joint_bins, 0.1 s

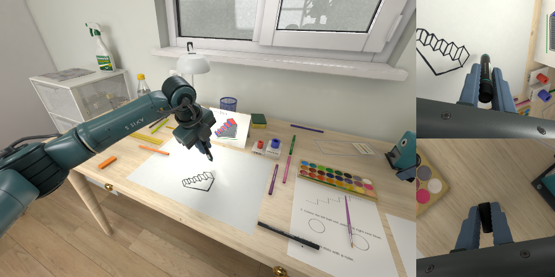R joints 49 66 -27 55 -98 87 -57, 499 -592 45, 32 21 -92, 58 -82 1, 16. L joints 77 19 -67 86 -112 86 107, 553 10 106, 28 -26 -92, 65 -66 38, 15. Torso joints 246. Base. Camera 117 0 441, 82 0 -57, 0 -100 0

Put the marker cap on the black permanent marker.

127 129 129 132 130 129 134 0 129 128 128 130 128 128 127 1 128 128 128 128
